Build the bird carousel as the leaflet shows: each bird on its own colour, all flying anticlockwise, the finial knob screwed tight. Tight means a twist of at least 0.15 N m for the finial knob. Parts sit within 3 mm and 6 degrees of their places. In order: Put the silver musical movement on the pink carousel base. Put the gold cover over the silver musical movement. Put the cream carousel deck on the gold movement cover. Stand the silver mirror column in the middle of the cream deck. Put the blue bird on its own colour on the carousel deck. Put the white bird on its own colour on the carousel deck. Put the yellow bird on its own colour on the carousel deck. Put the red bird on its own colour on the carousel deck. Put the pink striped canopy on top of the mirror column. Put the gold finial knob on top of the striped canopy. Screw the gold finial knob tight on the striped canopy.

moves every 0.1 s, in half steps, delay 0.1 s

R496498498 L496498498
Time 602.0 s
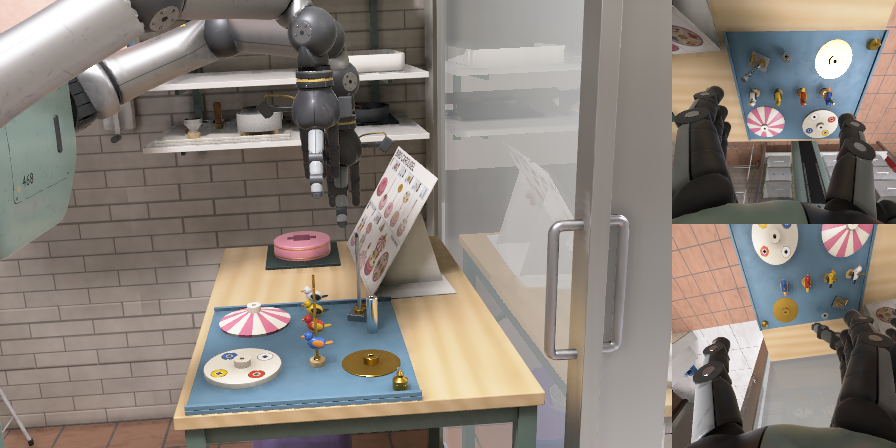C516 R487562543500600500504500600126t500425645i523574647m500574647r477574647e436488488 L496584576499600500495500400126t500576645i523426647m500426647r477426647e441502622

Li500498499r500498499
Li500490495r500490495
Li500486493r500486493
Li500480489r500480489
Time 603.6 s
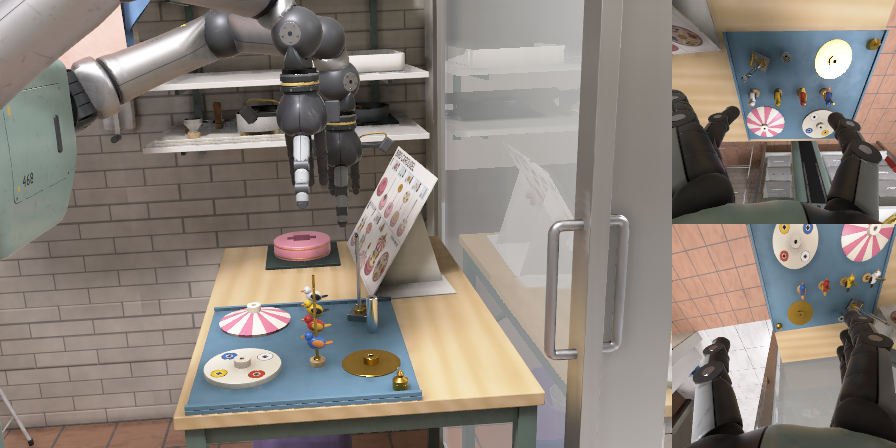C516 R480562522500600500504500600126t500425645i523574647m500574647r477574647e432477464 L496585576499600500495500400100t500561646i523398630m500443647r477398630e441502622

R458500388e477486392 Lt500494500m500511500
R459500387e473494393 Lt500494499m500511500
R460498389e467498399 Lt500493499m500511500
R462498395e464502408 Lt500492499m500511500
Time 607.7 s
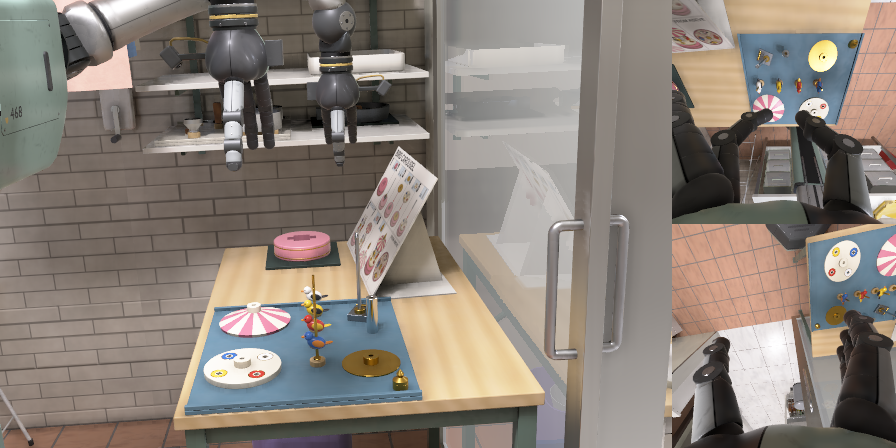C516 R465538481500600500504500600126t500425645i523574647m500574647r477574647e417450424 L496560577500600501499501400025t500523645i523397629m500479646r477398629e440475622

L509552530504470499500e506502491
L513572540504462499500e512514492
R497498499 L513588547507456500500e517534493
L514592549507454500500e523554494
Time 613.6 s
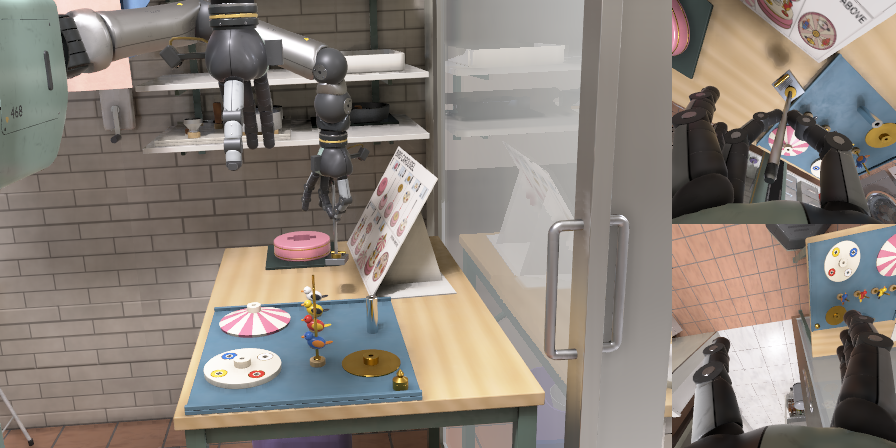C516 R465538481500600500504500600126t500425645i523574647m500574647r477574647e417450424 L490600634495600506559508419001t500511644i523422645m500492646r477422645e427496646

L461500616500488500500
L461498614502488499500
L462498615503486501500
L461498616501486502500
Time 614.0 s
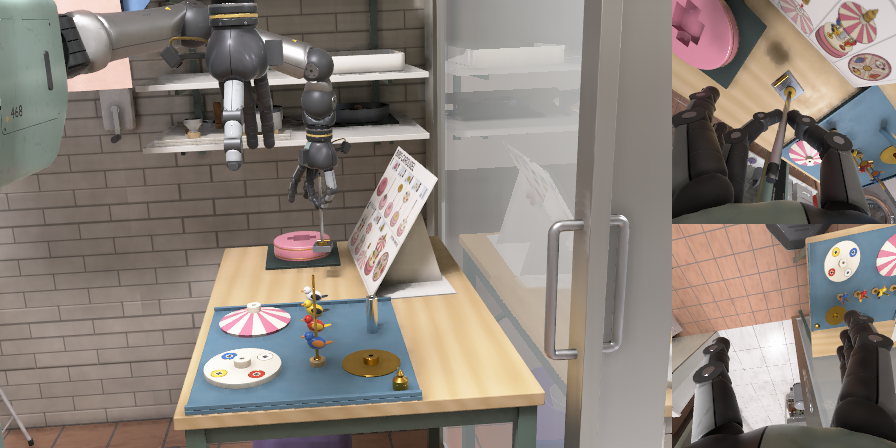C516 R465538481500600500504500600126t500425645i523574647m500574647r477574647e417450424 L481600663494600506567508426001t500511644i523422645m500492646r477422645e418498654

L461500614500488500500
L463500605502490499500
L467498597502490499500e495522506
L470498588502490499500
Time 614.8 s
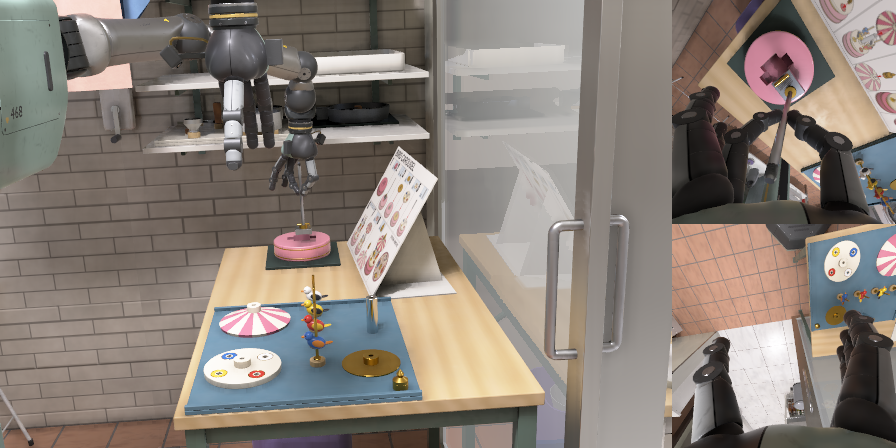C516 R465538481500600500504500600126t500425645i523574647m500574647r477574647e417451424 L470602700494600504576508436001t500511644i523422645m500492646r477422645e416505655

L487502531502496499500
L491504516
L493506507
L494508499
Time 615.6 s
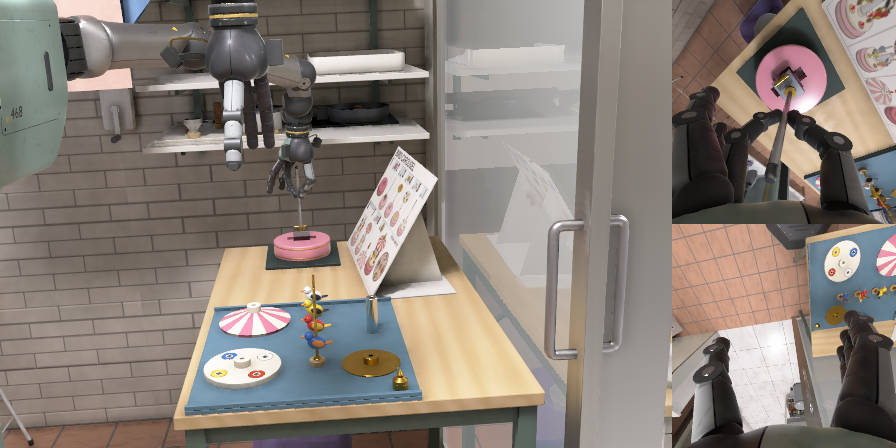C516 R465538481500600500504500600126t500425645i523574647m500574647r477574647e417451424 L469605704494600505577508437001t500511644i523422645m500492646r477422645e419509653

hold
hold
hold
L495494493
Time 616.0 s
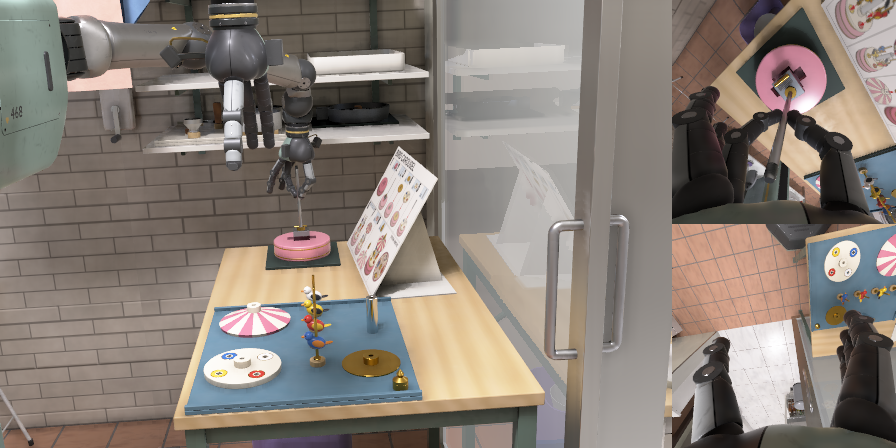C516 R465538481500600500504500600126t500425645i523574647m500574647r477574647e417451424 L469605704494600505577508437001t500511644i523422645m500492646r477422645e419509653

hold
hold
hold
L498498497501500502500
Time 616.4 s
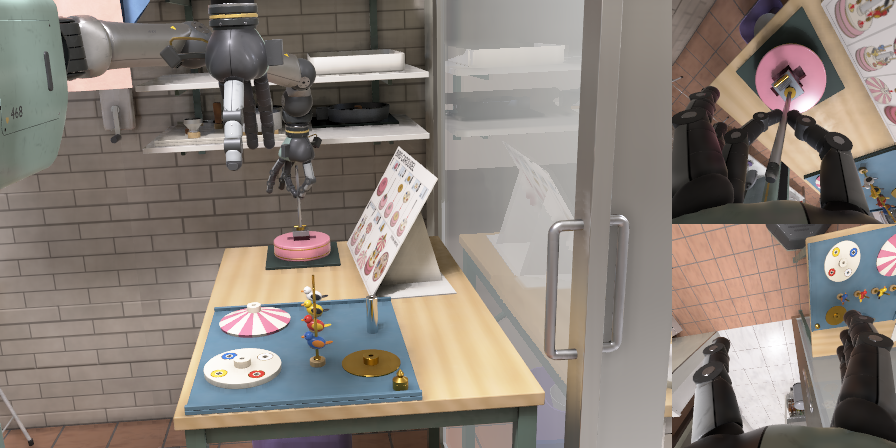C516 R465538481500600500504500600126t500425645i523574647m500574647r477574647e417451424 L469605704494600505577508437001t500511644i523422645m500492646r477422645e418508654

L501500497502500503500
L502502496505502504500
L502502499506502505500
L502502499503502505500
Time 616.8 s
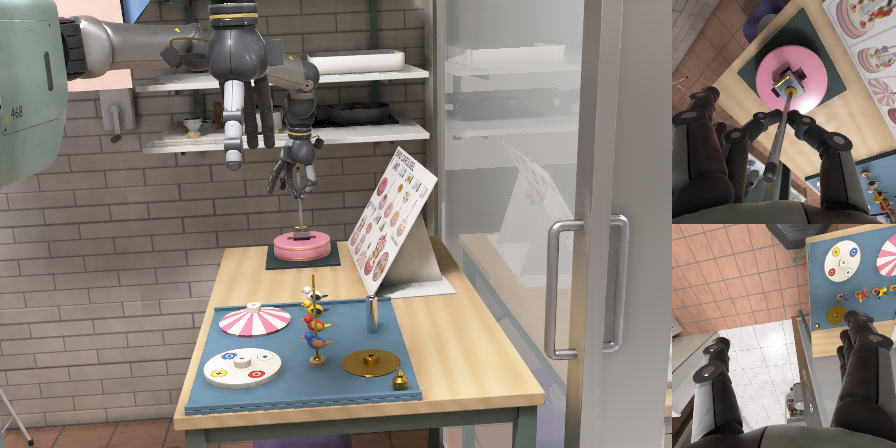C516 R465538481500600500504500600126t500425645i523574647m500574647r477574647e417451424 L470606704491599508576512436001t500511644i523422645m500492646r477422645e422510651

L499504496
L497502495
L493502497503500501500
L493500497
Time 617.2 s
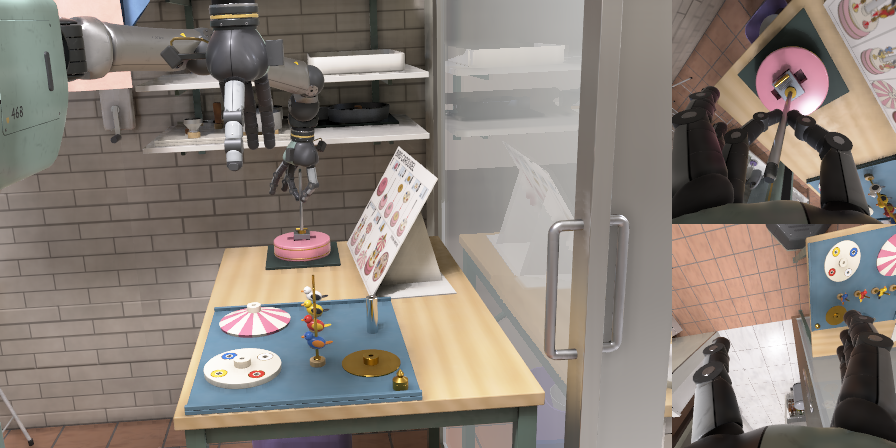C516 R465538481500600500504500600126t500425645i523574647m500574647r477574647e417451424 L470608704490599509576514436001t500511644i523422645m500492646r477422645e424512649

L495500496
L495500496
L497500495
L497500495
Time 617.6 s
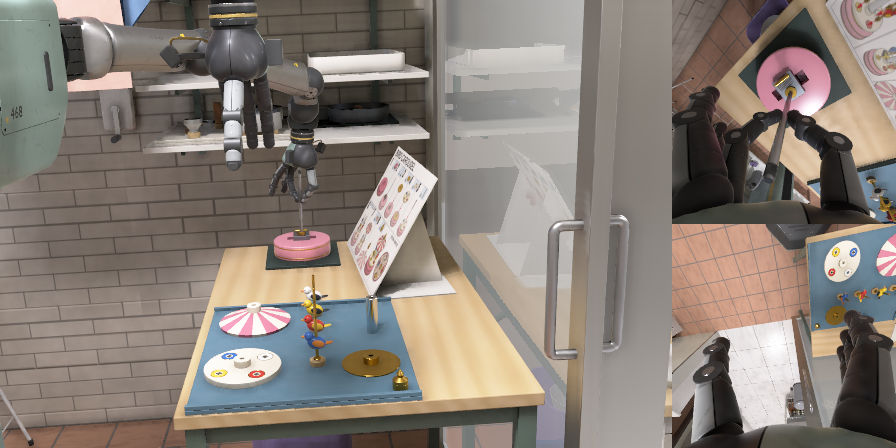C516 R465538481500600500504500600126t500425645i523574647m500574647r477574647e417451424 L470609704490599509576514436001t500511644i523422645m500492646r477422645e424512649

L497500495
L495502496
L495504496
L495504493
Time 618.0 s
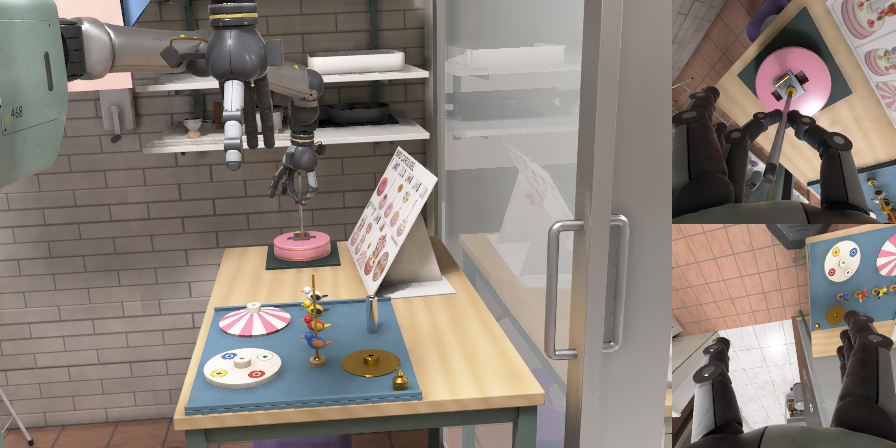C516 R465538481500600500504500600126t500425645i523574647m500574647r477574647e417451424 L470610704490599509576514436001t500511644i523422645m500492646r477422645e424513649

L494504492
L493504493
L494504495
L494504495
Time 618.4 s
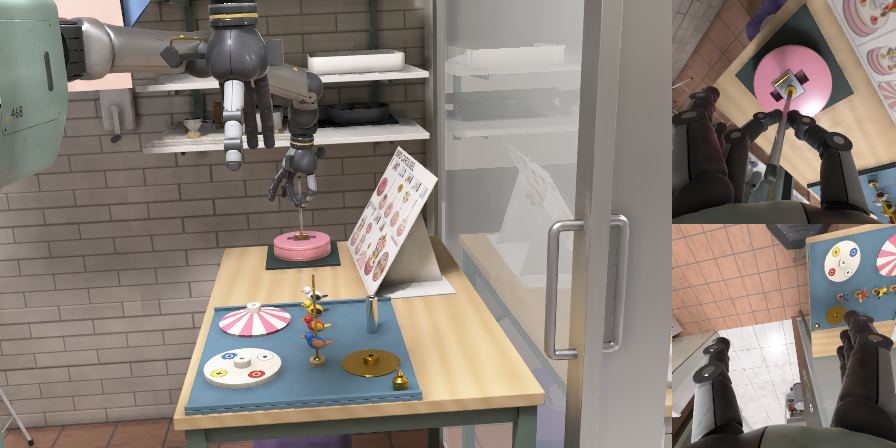C516 R465538481500600500504500600126t500425645i523574647m500574647r477574647e417451424 L470612703490599509576514436001t500511644i523422645m500492646r477422645e424514649

L495504493
L497502495
L497500495
L495500496
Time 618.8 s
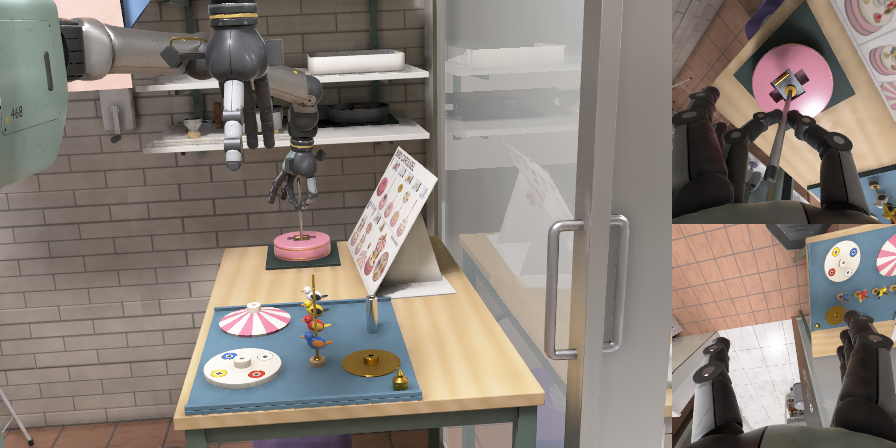C516 R465538481500600500504500600126t500425645i523574647m500574647r477574647e417451424 L469613703490599509576514436001t500511644i523422645m500492646r477422645e424514649

L497496495
L498494497
hold
hold
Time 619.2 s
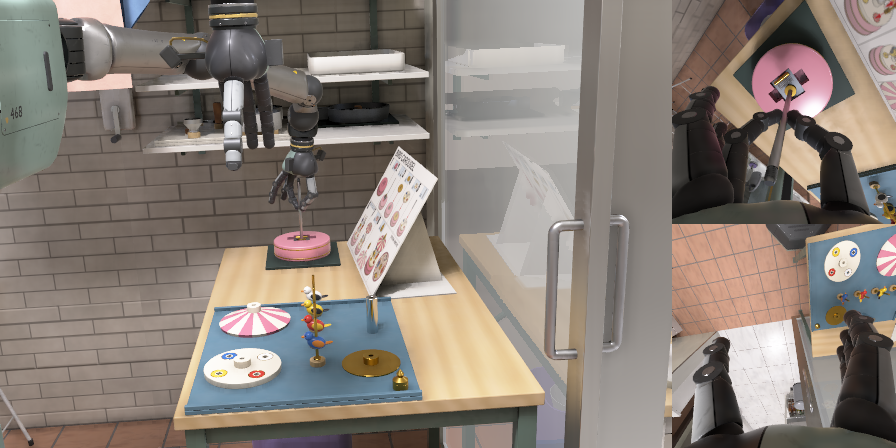C516 R465538481500600500504500600126t500425645i523574647m500574647r477574647e417451424 L470613703490599509576514436001t500511644i523422645m500492646r477422645e424514649

L495496496
hold
Lt500485493m500525486
L495498496498500501500t500493497m500512495
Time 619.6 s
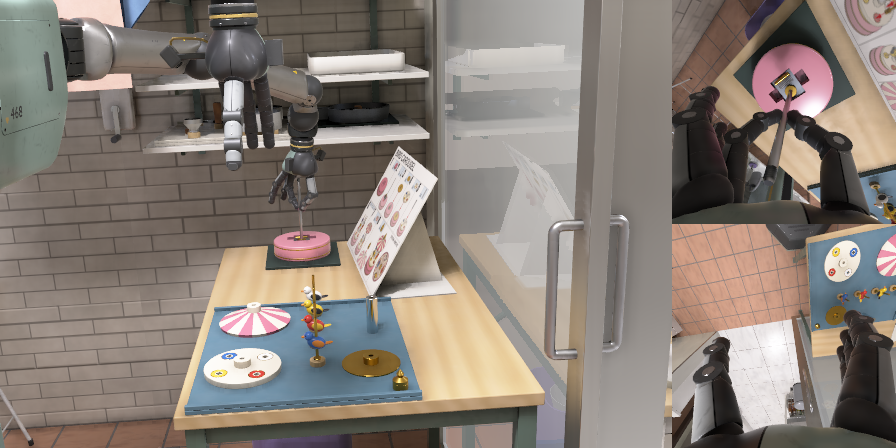C516 R465538481500600500504500600126t500425645i523574647m500574647r477574647e417451424 L469613703490599509576514436001t500511644i523422645m500492646r477422645e424514649

Lt500501500m500500501
Lm500499500
hold
L496498498501500497500t500501500m500500499
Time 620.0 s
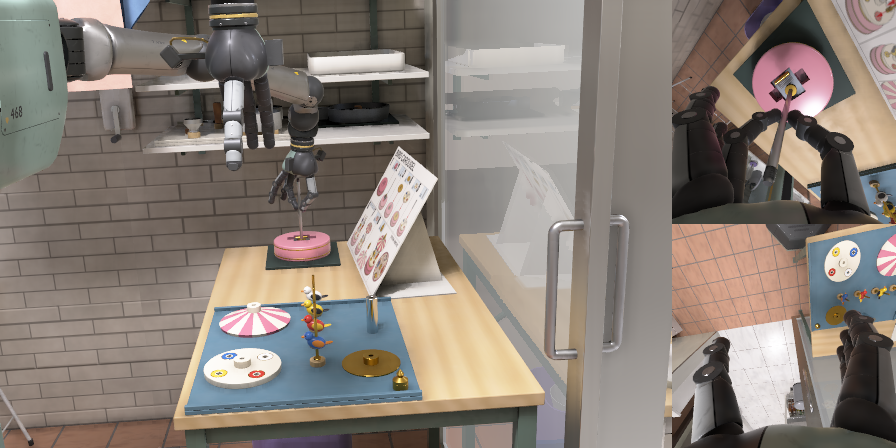C516 R465538481500600500504500600126t500425645i523574647m500574647r477574647e417451424 L469613703489599508575514436005t500513644i523422645m500490647r477422645e425515648

Lt500502500i500498499m500499499r500498499
L495496496t500507500i500494497m500494499r500494497
Lt500511500i500485492m500489499r500485492
Lt500508500i500483490m500491500r500483490
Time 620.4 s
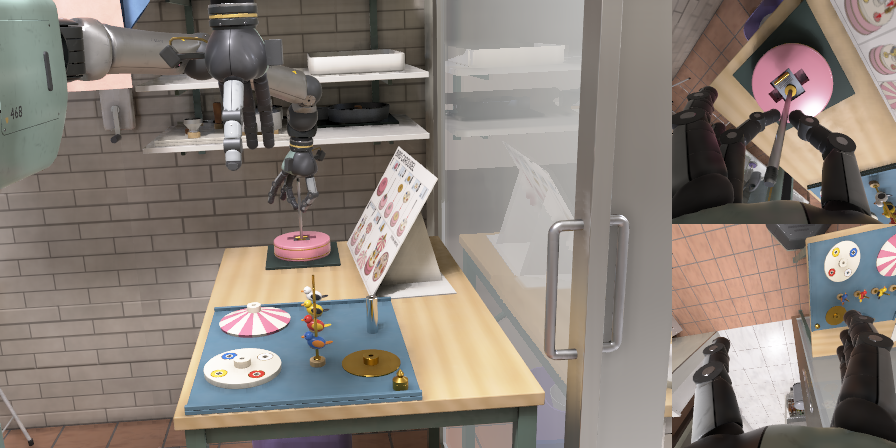C516 R465538481500600500504500600126t500425645i523574647m500574647r477574647e417451424 L469613703490599508576513436015t500518644i523416642m500485646r477416642e423514649

Lt500504500i500485490m500495500
L498492497t500502501i500489492m500498501r500490492
L497478495t500504500i500493494m500495500r500492494
L495464493t500508500i500496496m500492500
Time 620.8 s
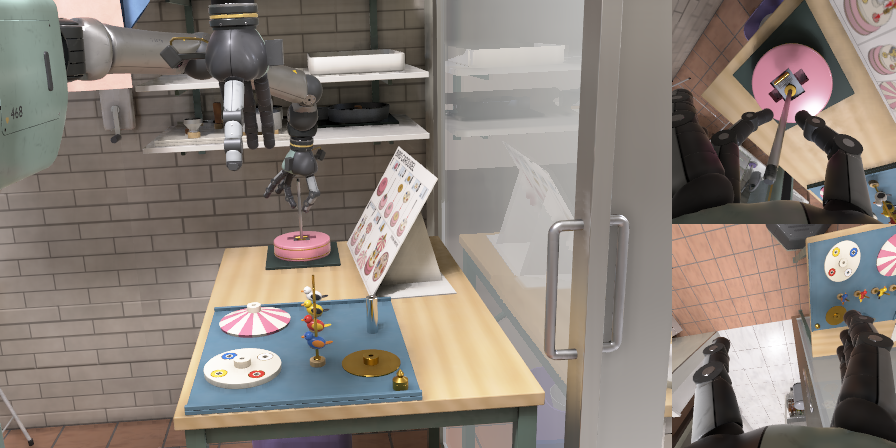C516 R465538481500600500504500600126t500425645i523574647m500574647r477574647e417451424 L470612703490599509576513436026t500523645i523399631m500479647r477401632e423513650

L497460488500498500500t500510500m500489500
L500466476500494500500t500510500i500496496m500490500
L506476452500486500500i500496496
L511484427497478499500
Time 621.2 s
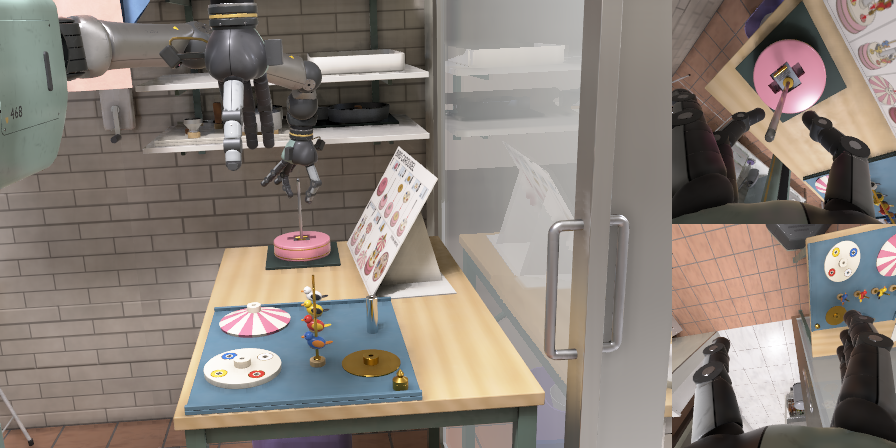C516 R465538481500600500504500600126t500425645i523574647m500574647r477574647e417451424 L470605698490599508579513440047t500533645i523401633m500468646r477398630e419507653

L518492403497470499500
L523500388497466499500
L524506379496464498500t500501500
L521508379496464498500i500496496
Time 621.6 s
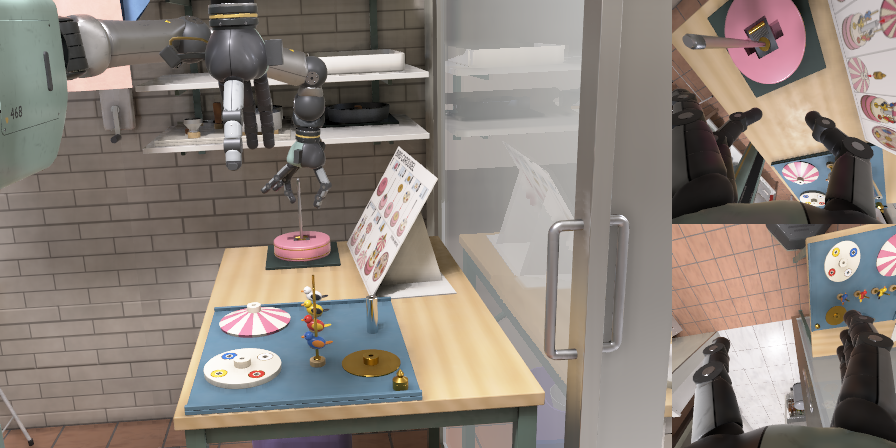C516 R465538481500600500504500600126t500425645i523574647m500574647r477574647e417451424 L475605675489599504591511461050t500535645i523402633m500467646r477398630e417506655

L524510379496464498500
L524512379496464498500r500500499
L524510379498464497500
L524510379498464497500i500494494r500499499e531506479
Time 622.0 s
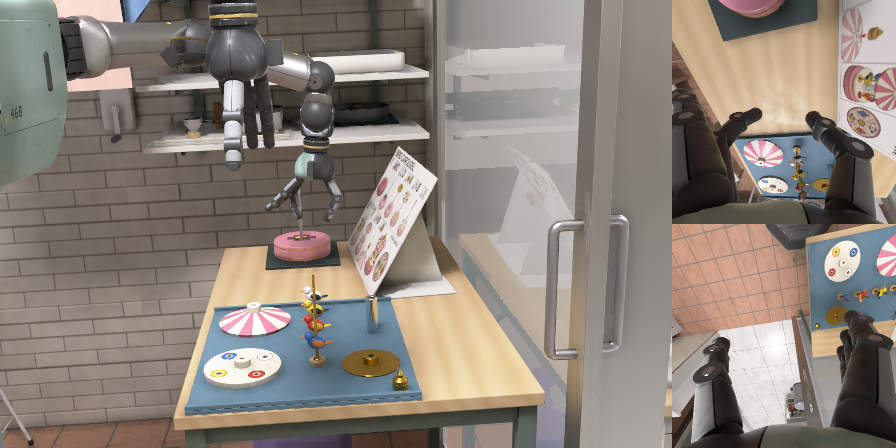C516 R465538481500600500504500600126t500425645i523574647m500574647r477574647e417451424 L481608648491600500599509487051t500535645i523402633m500467646r477400631e420508653

L522510380498464497500e535504474
L524510379498462497500i500496496r500497498
L524510379498462497500i500496496r500497497
L524512379497464495500r500498498
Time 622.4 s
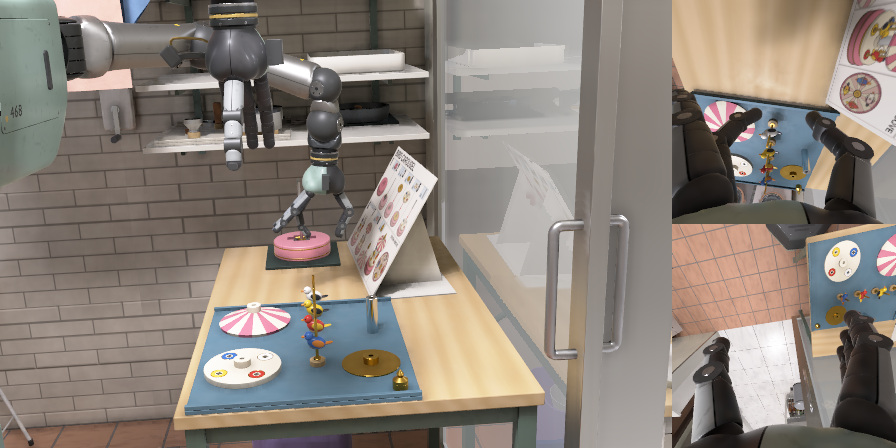C516 R465538481500600500504500600126t500425645i523574647m500574647r477574647e417450424 L487611622494600496599507515051t500535645i523402633m500467646r477399630e427510647

L525510381497464495500i500496496
L522510380498464497500
L523510378499464496500
L524510379499464496500
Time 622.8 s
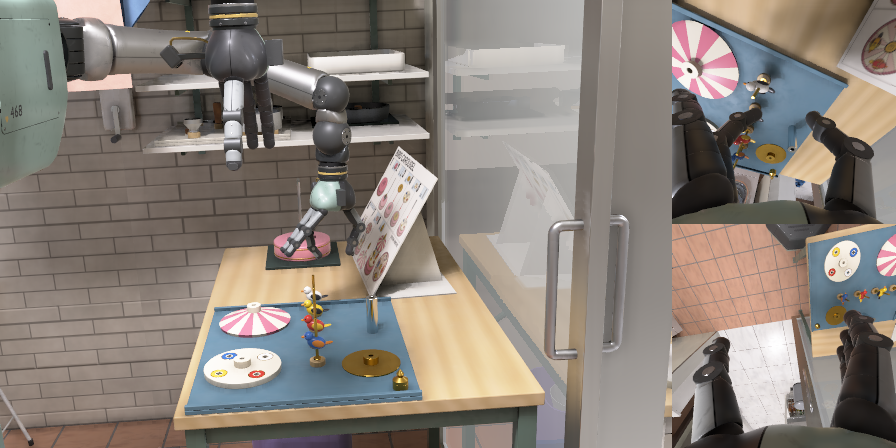C516 R465538481500600500504500600126t500425645i523574647m500574647r477574647e417450424 L493614593498600494590504544051t500535645i523402633m500467646r477397629e436514637

L524510379499464496500i500496496e549518430
L524510379501462497500e548514421
L524510382501464497500
L524514379499464496500i500494494
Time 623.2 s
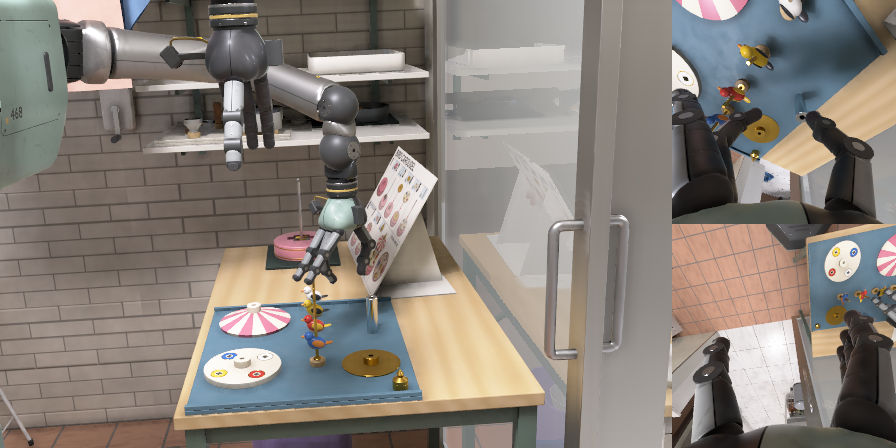C516 R465538481500600500504500600126t500425645i523574647m500574647r477574647e417451424 L498616570501600494577502564051t500535645i523402633m500467646r477397629e446518621

L522518380499464496500
L521520389501466497500i500496496
L518526405502472496500i500496496
L513532431501480497500
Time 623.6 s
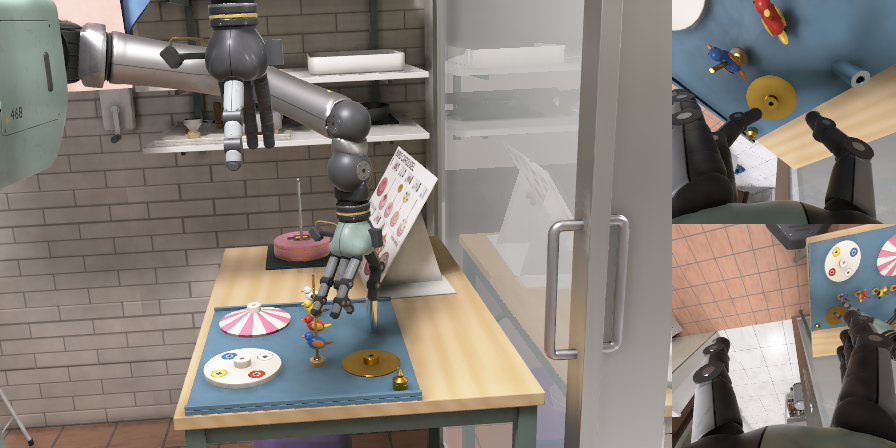C516 R465538481500600500504500600126t500425645i523574647m500574647r477574647e417451424 L503622546505600496558501581051t500535645i523402633m500467646r477397629e452524599

L506538462501488497500i500496496
L501542484
L499540498499498498500
L498532501
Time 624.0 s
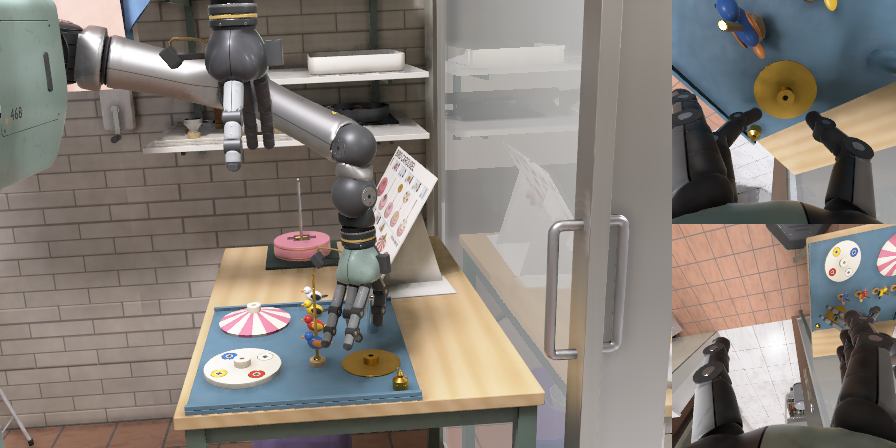C516 R465538481500600500504500600126t500425645i523574647m500574647r477574647e417451424 L504631540506600496553500585051t500535645i523402633m500467646r477397629e452530591

Li500496496
L497502502
L497498502
hold
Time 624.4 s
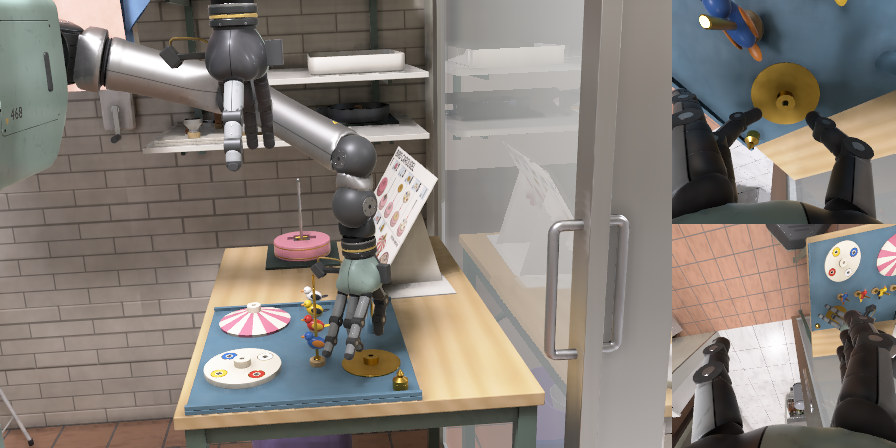C516 R465538481500600500504500600126t500425645i523574647m500574647r477574647e417451424 L504633541506600496553500585051t500535645i523402633m500467646r477397629e452531591

Li500494494
hold
L498498504i500496496
L499500506i500496496
hold
Li500496496
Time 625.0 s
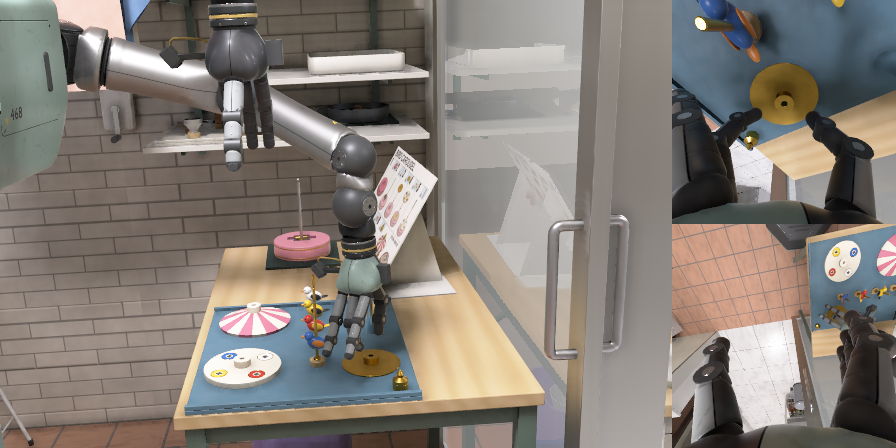C516 R465538481500600500504500600126t500425645i523574647m500574647r477574647e417451424 L505633541506600496553500585051t500535645i523402633m500467646r477397629e452531592

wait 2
L497506499t500498500m500502500
L499516498t500494500m500506500
L501528497t500491500m500509500
L501532497t500488500m500511500
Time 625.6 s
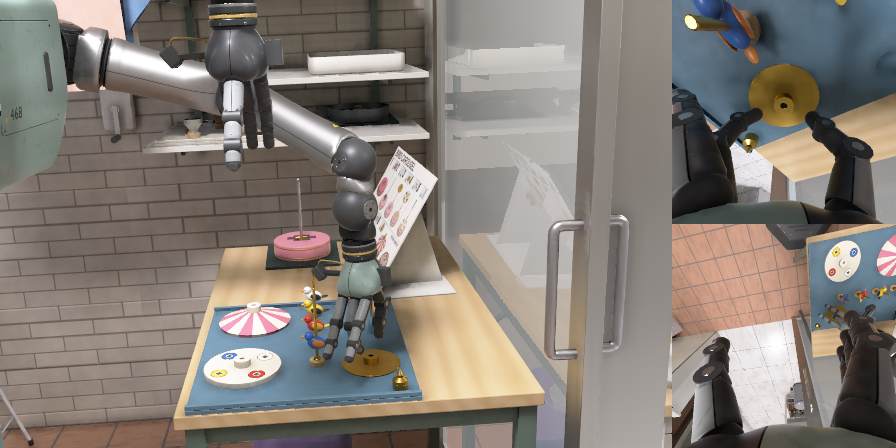C516 R465538481500600500504500600126t500425645i523574647m500574647r477574647e417451424 L505636541506600496553500585045t500532645i523402633m500470646r477397629e452533589

L499526498t500488500m500512500
L500518500t500488500m500512500
L497508499t500498499i500496496m500504499r500501501
L496502501t500496498i500498498m500508497r500504504
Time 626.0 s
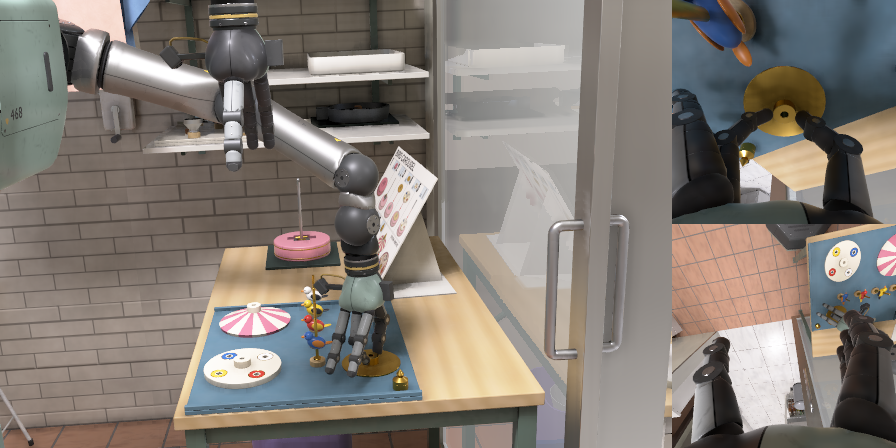C516 R465538481500600500504500600126t500425645i523574647m500574647r477574647e417451424 L505641540506600496553500585023t500522645i523402633m500480647r477397629e451535587

Lt500492497i500501501m500513495r500506505
Lt500491497i500504503m500513495r500506505
Lt500490497i500505504m500513495r500506505
Li500505504r500506505
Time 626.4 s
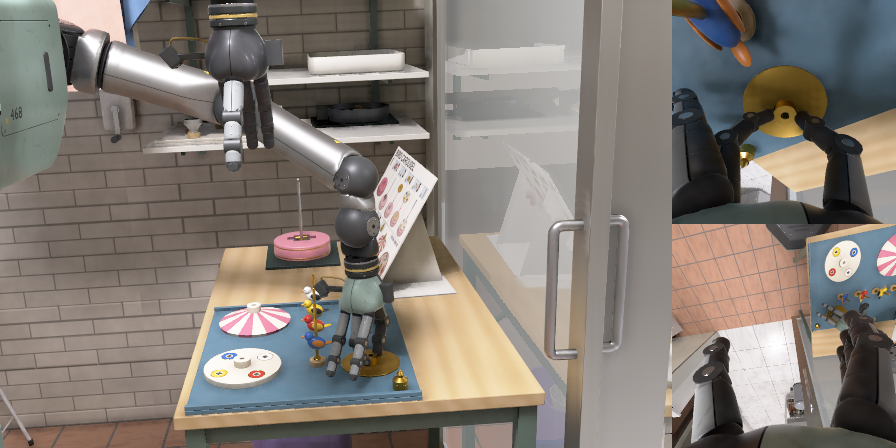C516 R465538481500600500504500600126t500425645i523574647m500574647r477574647e417451424 L505641540506600496553500585022t500522644i523406636m500482646r477404634e451536587

L497496502i500505504m500513496r500507505
L497486502
L498472501
L497454499t500494498m500509497r500504502
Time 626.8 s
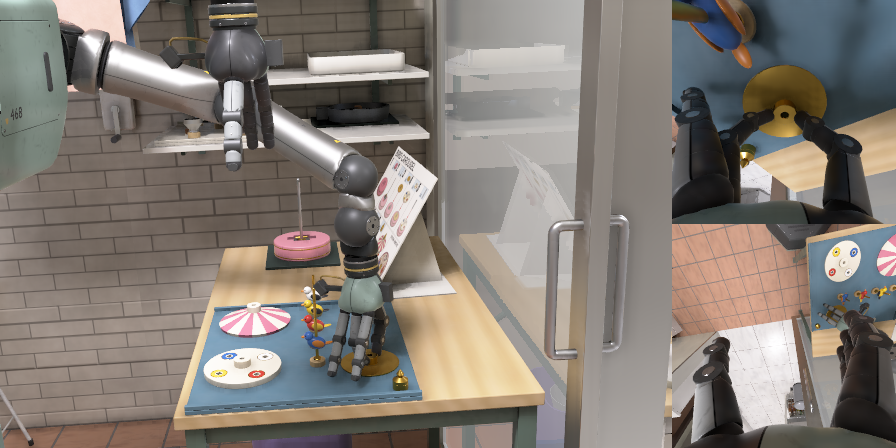C516 R465538481500600500504500600126t500425645i523574647m500574647r477574647e417451424 L505640540506600496553500585022t500521644i523411640m500481646r477410639e451534588

L496442501t500497499i500498499m500505498
L495438513500496500500t500496499i500497498m500507498
L492442527500492500500t500495499m500509497r500504502e503466537
L486446553500484500500t500493498i500499499m500511496r500504502
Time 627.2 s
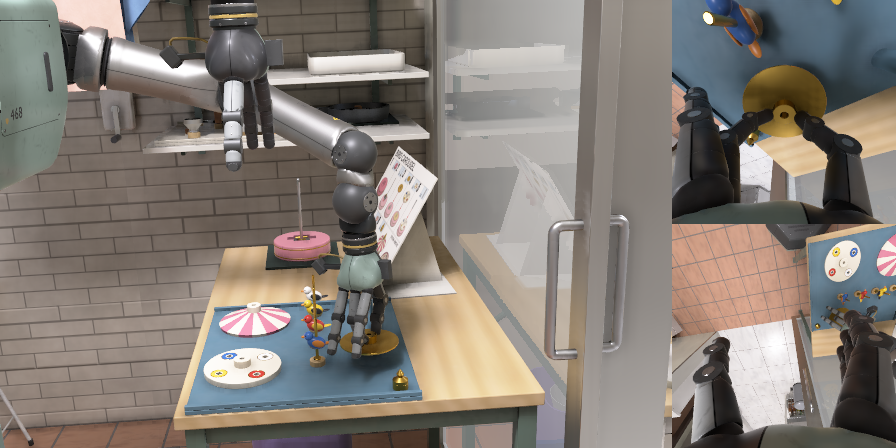C516 R465538481500600500504500600126t500425645i523574647m500574647r477574647e417451424 L505627543507600496551500586023t500521645i523410639m500481646r477415641e452528596

L479450580500476500500t500492498i500501500m500512496r500505502
L476456599498470501500t500491497m500513495r500505502
L472460611498466501500i500504502m500514495r500504502
L471466617501466502500t500491497i500506503e464468592
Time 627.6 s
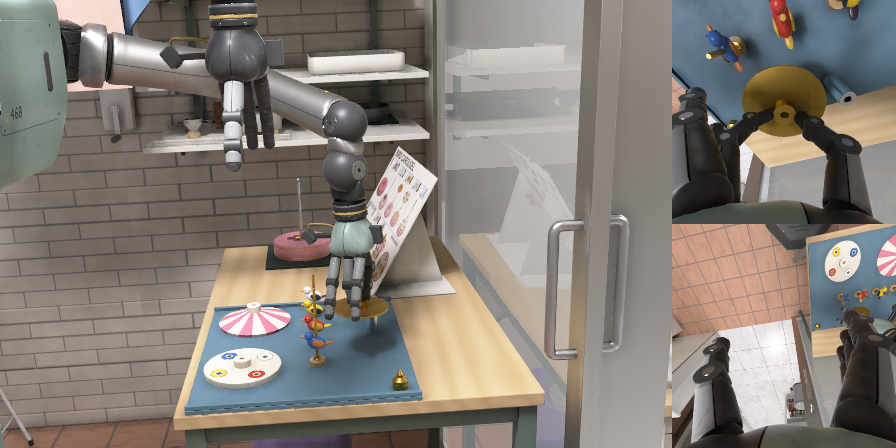C516 R465538481500600500504500600126t500425645i523574647m500574647r477574647e417451424 L501618560507600497535500594022t500521645i523412640m500481646r477420644e447523616

L471470617501464502500i500507504r500502501e463464584
L472470616500464500500i500506503e454474582
L470472615498464501500i500505502e448482579
L471472617498464501500e450472568
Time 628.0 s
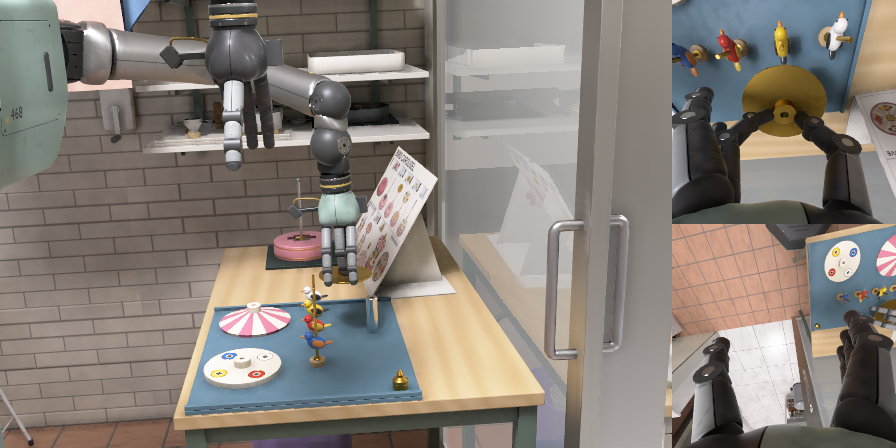C516 R465538481500600500504500600126t500425645i523574647m500574647r477574647e417451424 L495611586508600499508500600022t500521644i523419644m500481646r477422645e436517636

L471472617501464502500i500503501e451468560
L472470616500464500500e445476557
L470472612500464500500e446488552
L472468616500464500500e442484547
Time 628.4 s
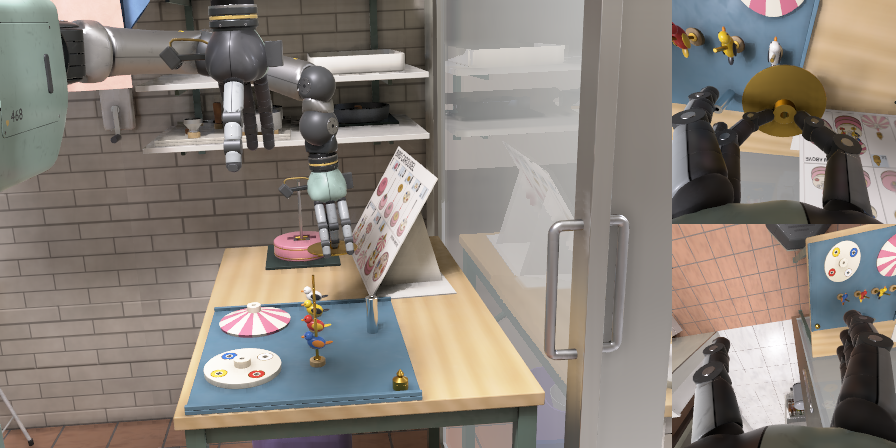C516 R465537481500600500504500600126t500425645i523574647m500574647r477574647e417450424 L490605612507600501481501598022t500521644i523422645m500481646r477422645e423511650

L470474615501464502500e447490539
L473470613500464500500
L471472614500464500500
L471470614501466502500
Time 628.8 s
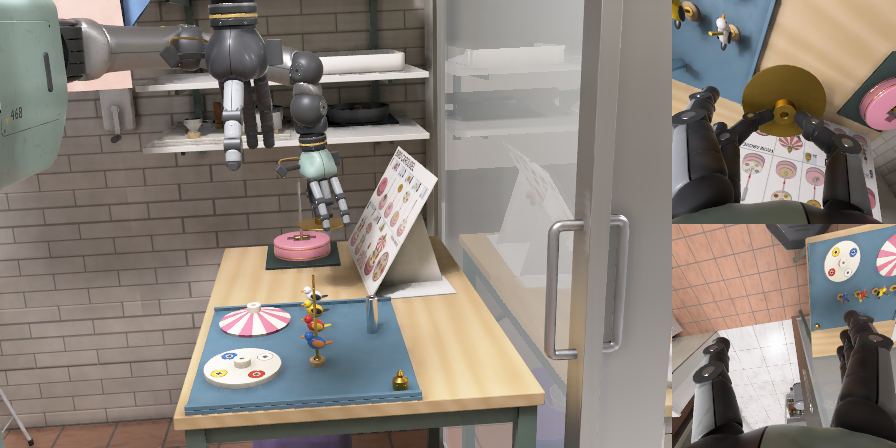C516 R465538481500600500504500600126t500425645i523574647m500574647r477574647e417451424 L484600637507600502455501589022t500521644i523422645m500481646r477422645e410509658

L471470614503464501500
L470470615502464499500
L470470615500464500500
L471470614500464500500
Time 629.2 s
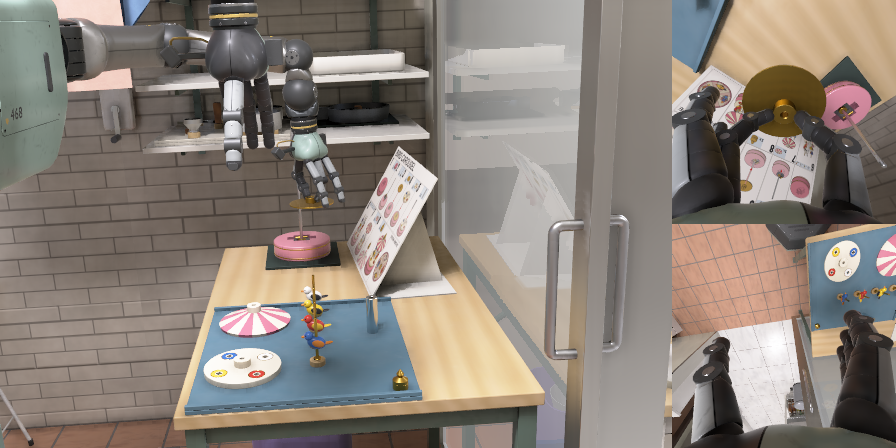C516 R465538481500600500504500600126t500425645i523574647m500574647r477574647e417451424 L478594663505600504432501574022t500521644i523422645m500481646r477422645e402508663

L473472613503464501500
Re505500504 L472474608503466501500e506484498
L473474603500468500500e514476493
L478478588500472500500e523478491
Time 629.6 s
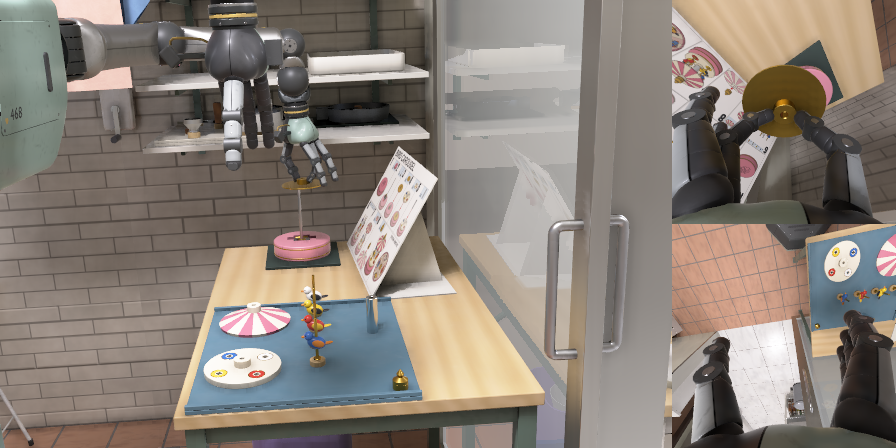C516 R465538481500600500504500600126t500425645i523574647m500574647r477574647e417451424 L473589688504600505415500553022t500521644i523422645m500481646r477422645e402505663

L482486570503476501500e528484488
L485492549503484501500
L490496531502490499500t500494498m500509497
L493506515t500496499i500498499m500505499r500498499
